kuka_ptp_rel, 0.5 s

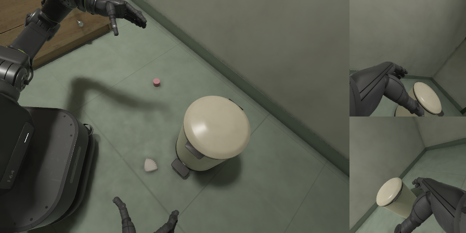R joints 61 51 -33 115 -103 65 -82, 534 -121 489, 9 93 -36, 94 -19 -27, 81, tips 13 -29 91, 18 108 92, 3 108 93, -11 109 90, -25 102 73. L joints -27 73 67 126 86 -54 90, 442 359 559, 57 -76 -31, -80 -60 -1, 81, tips 13 9 104, 18 -87 105, 3 -87 105, -10 -88 102, -23 -86 87. Torso joints 11. Camera 558 -106 925, 7 42 -90, 100 2 8

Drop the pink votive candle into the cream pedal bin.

R: PTP_REL {A1 -3.47, A2 -6.07, A3 -6.19, A4 -6.60, A5 -7.63, A6 -5.77, A7 -7.14}
R: SET_thumb({thumb_x 0.0, thumb_y 8.7, thumb_z 5.9})
R: SET_index({index_x -0.1, index_y -17.8, index_z 9.7})
R: SET_middle({middle_x 0.1, middle_y -19.0, middle_z 8.8})
R: SET_ring({ring_x 0.1, ring_y -18.6, ring_z 8.7})
R: SET_little({little_x 0.0, little_y -13.4, little_z 10.5})
L: PTP_REL {A1 -6.34, A2 -2.60, A3 -4.82, A4 -2.83, A5 -11.84, A6 6.10, A7 1.18}
L: GRIP(77.9)
L: SET_thumb({thumb_x 0.2, thumb_y 1.6, thumb_z -0.2})
L: SET_index({index_x -0.1, index_y 1.4, index_z 0.3})
L: SET_middle({middle_x 0.0, middle_y 0.2, middle_z 0.0})
L: SET_ring({ring_x 0.1, ring_y 0.4, ring_z 0.1})
L: SET_little({little_x 0.1, little_y 0.5, little_z 1.0})
